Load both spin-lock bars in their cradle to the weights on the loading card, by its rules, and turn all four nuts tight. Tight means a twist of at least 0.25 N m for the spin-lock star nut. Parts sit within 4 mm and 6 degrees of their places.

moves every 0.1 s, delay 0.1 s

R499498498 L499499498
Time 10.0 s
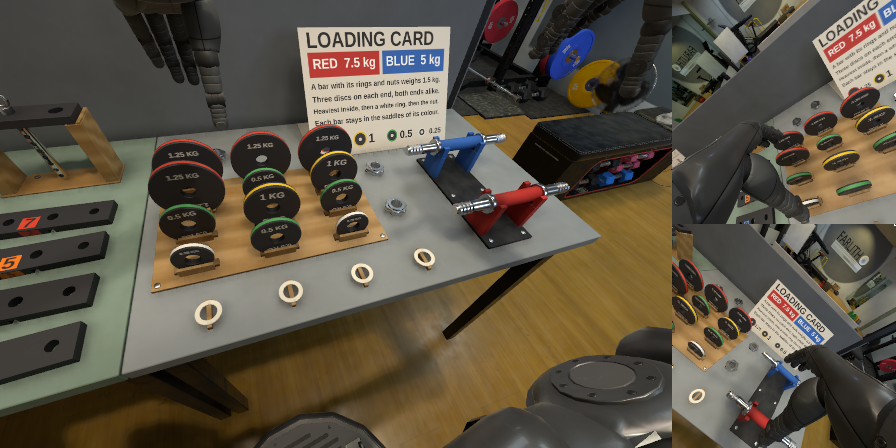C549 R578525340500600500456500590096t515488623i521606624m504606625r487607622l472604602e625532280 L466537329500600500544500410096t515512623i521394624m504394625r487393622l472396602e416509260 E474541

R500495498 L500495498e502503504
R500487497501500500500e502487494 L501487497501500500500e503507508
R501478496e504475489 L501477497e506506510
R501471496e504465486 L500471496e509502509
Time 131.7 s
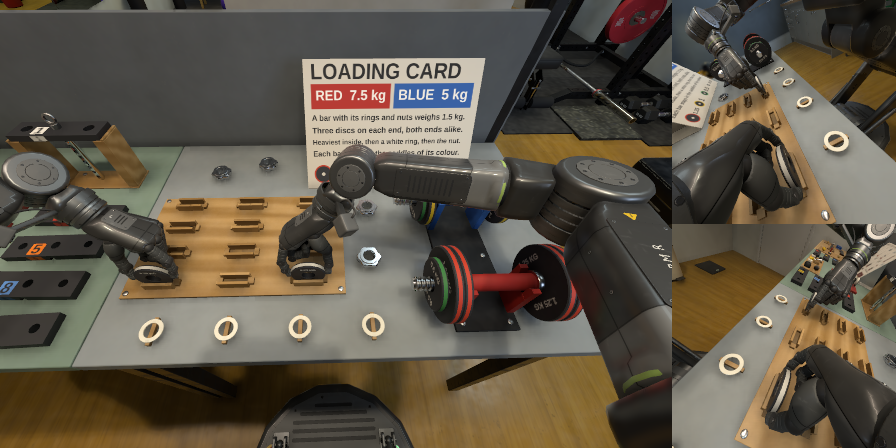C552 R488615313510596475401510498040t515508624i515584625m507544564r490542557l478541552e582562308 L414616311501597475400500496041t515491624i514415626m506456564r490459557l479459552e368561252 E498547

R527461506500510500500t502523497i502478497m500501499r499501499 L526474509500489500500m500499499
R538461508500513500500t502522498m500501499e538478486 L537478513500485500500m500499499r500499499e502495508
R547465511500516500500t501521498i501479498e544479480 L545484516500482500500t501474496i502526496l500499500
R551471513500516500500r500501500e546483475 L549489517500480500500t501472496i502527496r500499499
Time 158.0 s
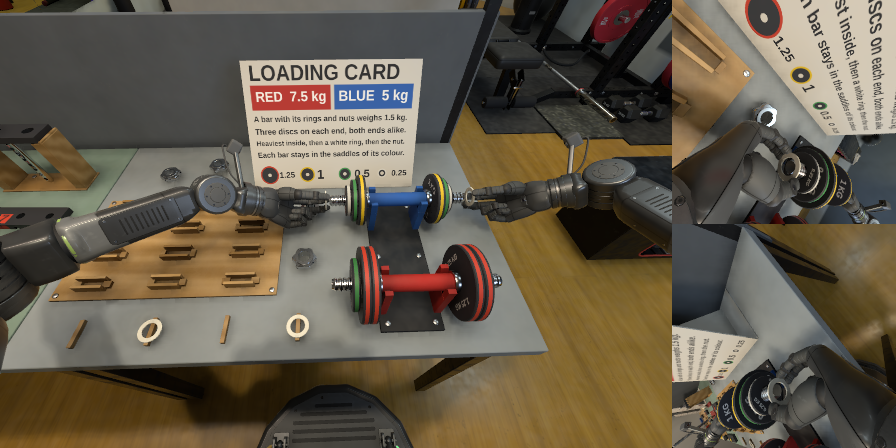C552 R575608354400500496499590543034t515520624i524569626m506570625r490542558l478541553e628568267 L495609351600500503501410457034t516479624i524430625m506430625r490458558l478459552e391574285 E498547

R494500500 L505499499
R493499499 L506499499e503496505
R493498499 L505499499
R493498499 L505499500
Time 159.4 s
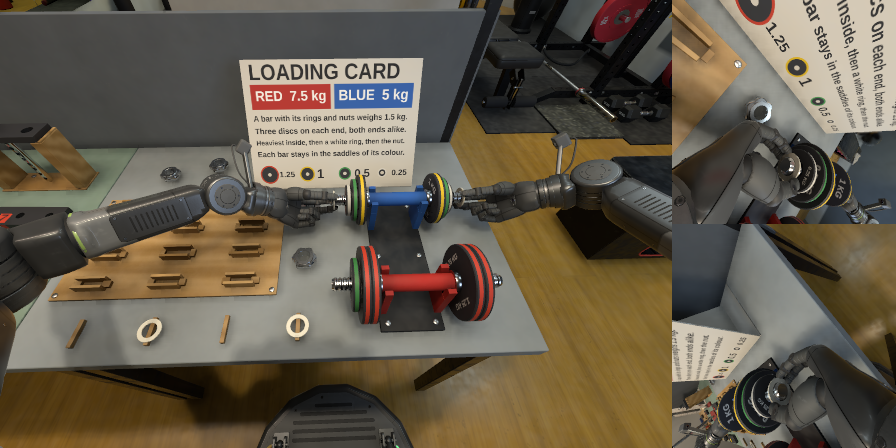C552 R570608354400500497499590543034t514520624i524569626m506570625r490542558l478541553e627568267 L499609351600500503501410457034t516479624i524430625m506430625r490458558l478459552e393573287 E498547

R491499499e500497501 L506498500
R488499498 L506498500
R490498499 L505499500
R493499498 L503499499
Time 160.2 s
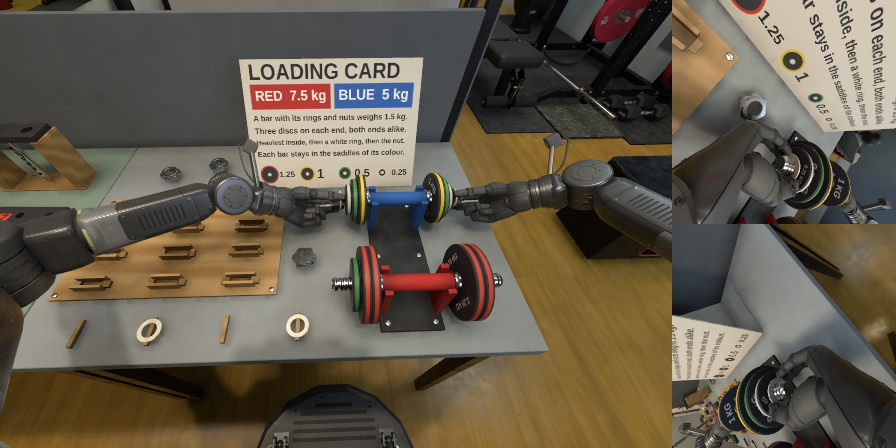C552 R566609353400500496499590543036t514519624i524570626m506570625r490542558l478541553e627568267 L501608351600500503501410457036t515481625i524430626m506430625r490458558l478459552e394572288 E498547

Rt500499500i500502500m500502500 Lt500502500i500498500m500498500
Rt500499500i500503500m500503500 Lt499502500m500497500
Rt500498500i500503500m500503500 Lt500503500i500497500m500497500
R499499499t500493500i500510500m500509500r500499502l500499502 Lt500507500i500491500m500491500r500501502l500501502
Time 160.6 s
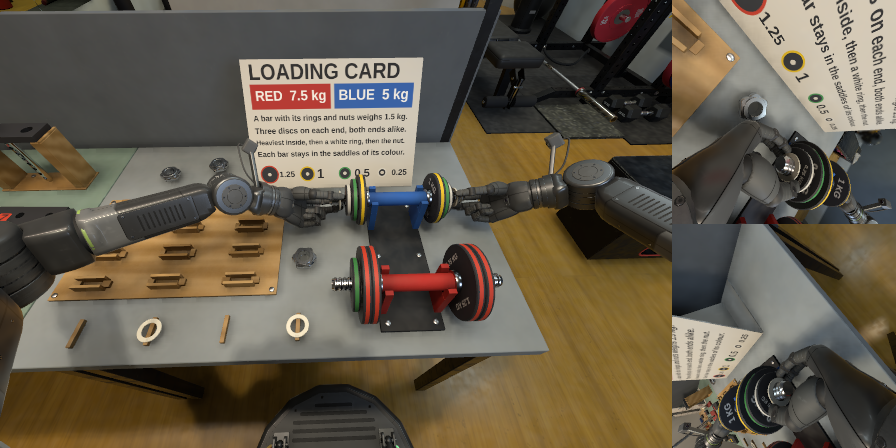C552 R567608353400500497499590543040t514518624i524573626m506573625r490542558l478541553e627568267 L501608351600500503501410457041t514483625i524428626m506427625r490458558l478459552e394572288 E498547

Rt501492500i499511500m500510500r500497504l500499504 Lt501507500i500490500m500491500r500503504l500501504
Rt501495500i499508500r500498506 Lm500493500r500502506l500501503
Rl500500503
R499500499r500501503l501500502 Lr500499503l501500502
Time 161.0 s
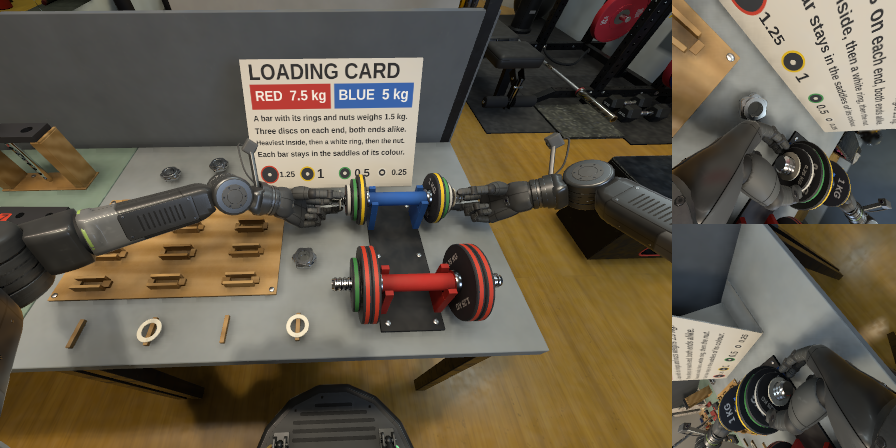C552 R567608353400500497499590543057t515511624i523583626m506582625r490540563l478540557e627568267 L501609351600500503501410457056t515489625i524418626m506418625r490460563l478460555e394572288 E498547

Rr500500502 Lr500500502
R499499499r500500502l501500501 Lr500500502
Rl500500501 Ll500500502
hold
R500498499l500499501 L498499499
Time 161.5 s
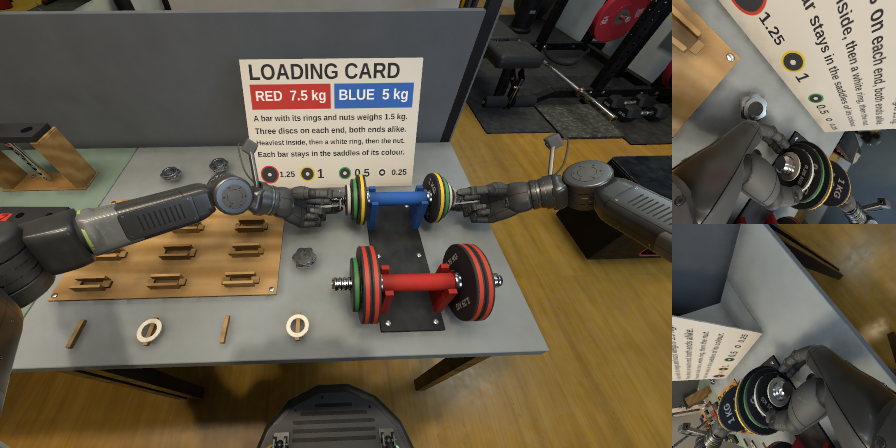C552 R567609353400500497499590543057t515511624i523583626m506583625r490540566l478540559e627568267 L501609351600500503501410457057t515490625i524418626m506418625r490460566l478460558e394572288 E498547

R506498499 L492499499
R513496500501500499500 L484499498502500501500l500501501
R523487500505499497500 L473498494505502504500
R527475499510497493500 L464497490510504507500
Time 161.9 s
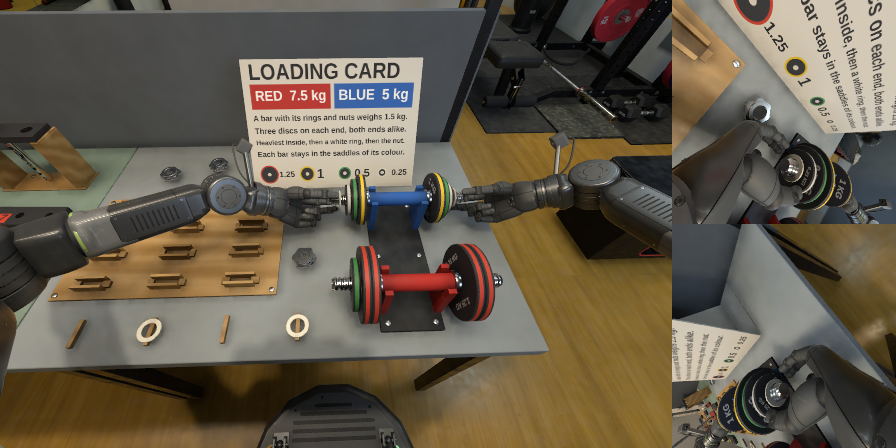C552 R573606353400503496500588547057t515511624i523583626m506583625r490540566l478539559e628567266 L494608350600504502504412453057t515490625i524418626m506418625r490460566l478461560e391572285 E498547

R520461495516494489500 L459496485516507512500l501500500
R505452490521491485500 L460496480521509515500
R483450484524489483500 L462496476524510518500e473480473
R466455479525490482500 L464496473525510518500e474480470
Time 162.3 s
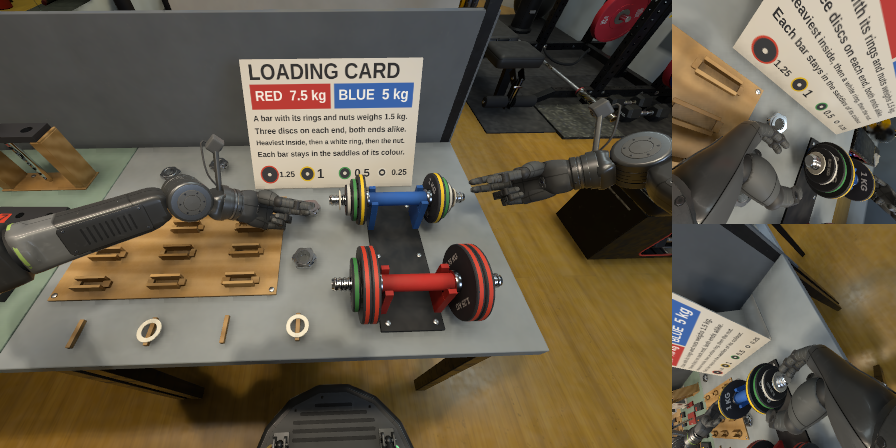C552 R573590349404525488510570570057t515511624i523583626m506583625r490540566l478539559e632560260 L479608342597525494514431429057t515490625i524418626m506418625r490460566l479461559e380567275 E498547

R452463475526490482500 L466496472525511518500
R445469472526489481500 L467496471525511518500
R441477471526489482500 L467497471525511519500
R439481471526489482500 L467496471525511519500
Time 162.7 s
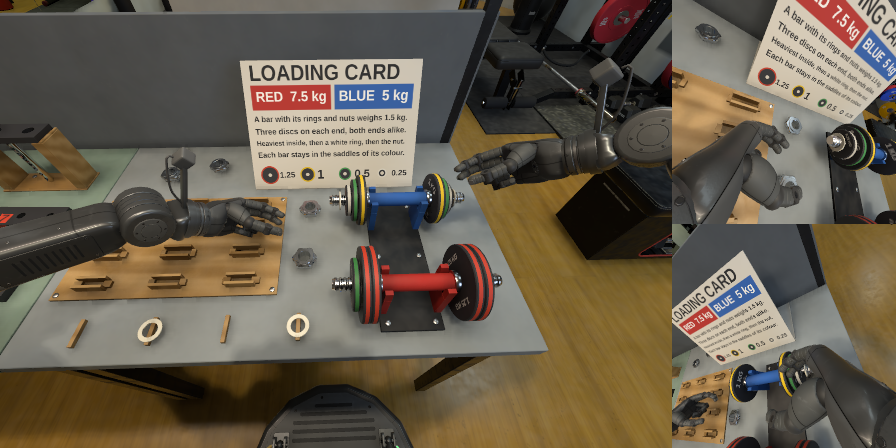C552 R553580339416553489512538592057t515511624i523583626m506583625r490540566l478539559e634555256 L465608331586551494516463408057t515490625i524418626m506418625r490460566l479461559e371561261 E498547

R438487470525488482500e495496515 L468497470525512519500
R436490470523487482500e490497527 L469498469524513518500
R436495470520484483500 L469498470521516518500
R438499471517481483500 L469498471518518517500
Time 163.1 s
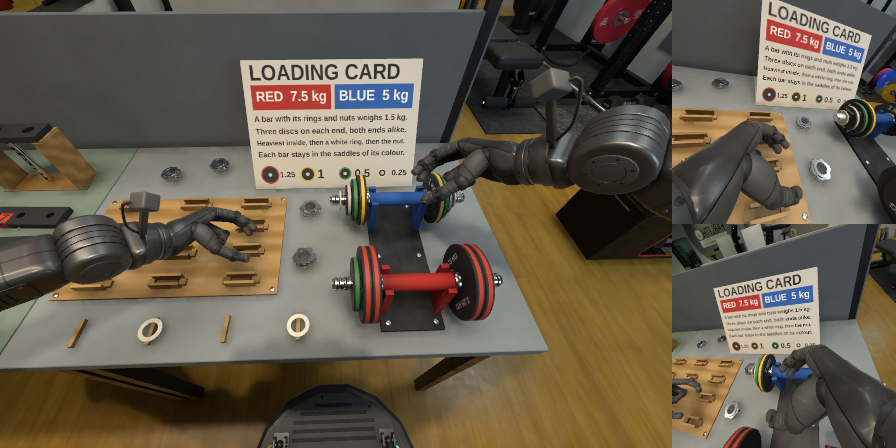C552 R531578329430572494501510600057t515511624i523583626m506583625r490540566l478539559e631555266 L454609321571570499505493400057t515490625i524418626m506418625r490460566l479461559e365556244 E498547

R443503473513479484500 L471499474513520516500
R448506475511480485500e468499549 L474500476510521515500
R449510474509479485500e463496549 L475499476509523516500
R447514470509478483500 L473499474510525517500
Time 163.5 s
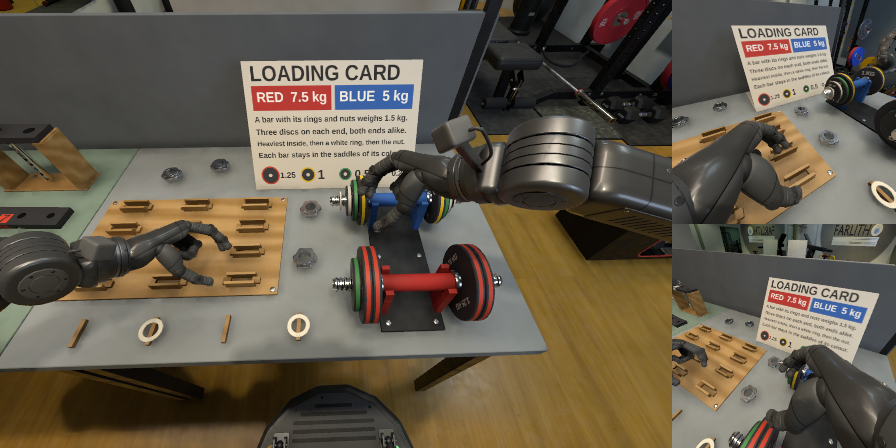C552 R511581318450586490474496596057t515511624i523583626m506583625r490540566l478539559e618554285 L442609310554584493477507403057t515490625i524418626m506418625r490460566l479461559e363552231 E498547

R447519466510477483500 L472499472510526518500
R450526463510477483500 L471500471510526518500
R456534462510477483500 L471500470510527519500
R463540462510478483500e440504532 L471501469510527519500
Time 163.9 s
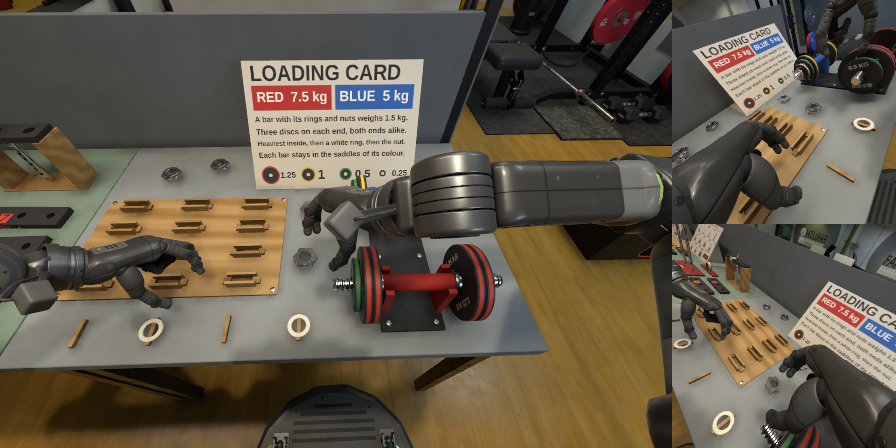C552 R490593303478597491441494580057t515511624i523583626m506583625r490540566l478539559e596555303 L428610298525596492439509421057t515490625i524418626m506418625r490460566l479461559e364549219 E498547

R472543465509479485500e446507523 L473503471510526518500
R481545468508480486500e454510516 L474504473509524517500
R489539475507484489500 L479504479507520514500
R495528484505489492500 L486503485504513509500
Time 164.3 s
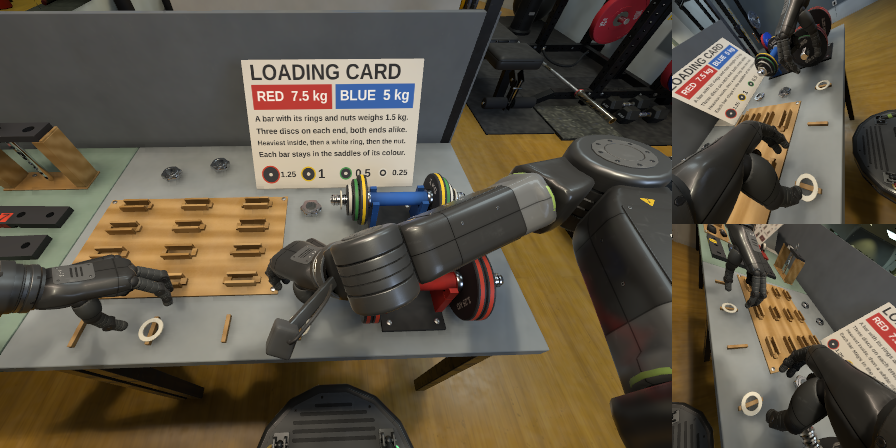C552 R484609291497600499422499563057t515511624i523583626m506583625r490540566l478539559e578558311 L418611288503600499418502443057t515490625i524418626m506418625r490460566l479461559e366547209 E498547

R498515492503494496500 L493502492502507505500e502502492
R500506497
R501501499
R502500500499500500500
